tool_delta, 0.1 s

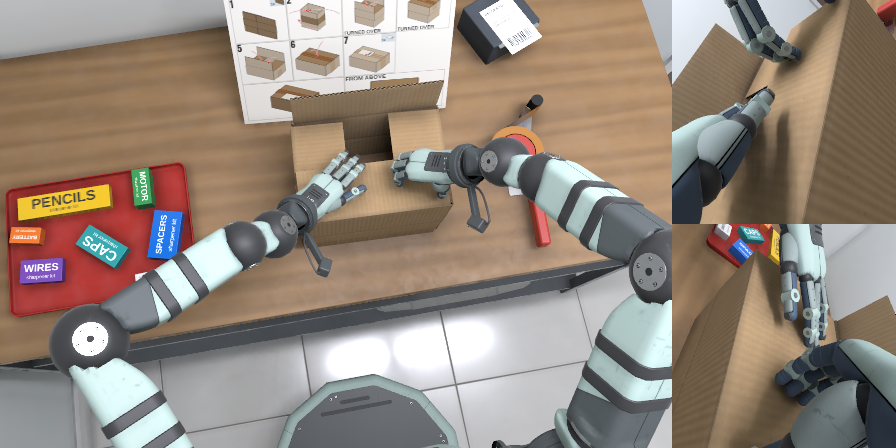R 147 1012 335, -1 100 1, -94 -1 33, 59, tips 13 0 105, 18 72 105, 3 71 105, -10 72 102. L 0 1048 316, 10 99 14, -58 17 -80, 23, tips 47 -87 63, 22 -119 82, 4 -127 89, -14 -122 82. Base. Camera 1222, 1 97 26, 100 -1 0

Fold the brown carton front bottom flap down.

R501500504500500500493t500505500i500497500m500498500r500499500 L502509468498499497498t500500500i501502503m499498497r500500501 B500500500
